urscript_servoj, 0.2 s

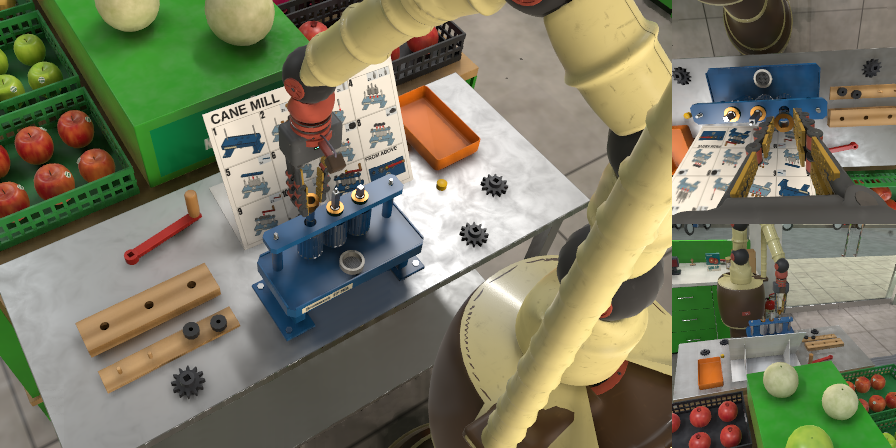R joints -20 4 36 102 0 38 22, 486 167 270, 0 0 -100, 4 100 0, 30. Torso joints 312. Base. Camera -171 591 1233, 48 -36 -80, -56 -83 3
servoj([-0.3506, 0.0775, 0.6241, 1.7777, -0.0020, 0.6572, 0.3887])
rq_move(197)
set_torso([0.312])
set_base([0.000, 0.000, 0.0000])

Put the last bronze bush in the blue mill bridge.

servoj([-0.3498, 0.0810, 0.6282, 1.7780, -0.0018, 0.6493, 0.3878])
rq_move(255)
set_base([0.000, 0.000, 0.0005])
